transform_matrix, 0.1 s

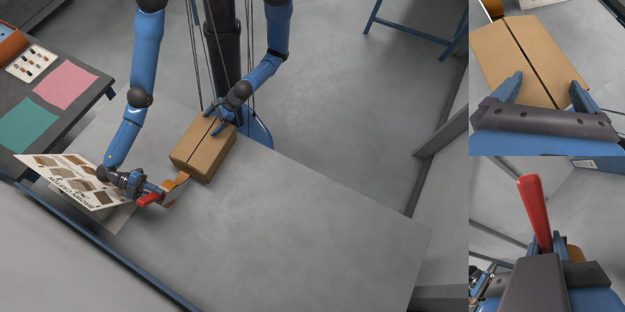R 674 -239 189, 39 91 -14, 67 -38 -64, 26. L 339 -59 142, 25 -67 -70, -94 -35 0, 94. Base. Camera 1019 91 1239, -43 -4 -90, 1 100 -5
right matrix: 0.634 0.669 0.389 0.674 -0.156 -0.382 0.911 -0.239 0.758 -0.638 -0.138 0.189; gripper: 0.026
left matrix: 0.245 -0.936 0.253 0.339 -0.653 -0.352 -0.670 -0.059 0.716 0.000 -0.698 0.142; gripper: 0.094
base: 0.000 0.000 0.000

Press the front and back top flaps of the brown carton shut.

right matrix: 0.636 0.666 0.388 0.674 -0.158 -0.381 0.911 -0.239 0.755 -0.641 -0.137 0.190; gripper: 0.000
left matrix: 0.250 -0.935 0.251 0.339 -0.659 -0.355 -0.663 -0.059 0.709 0.000 -0.705 0.133
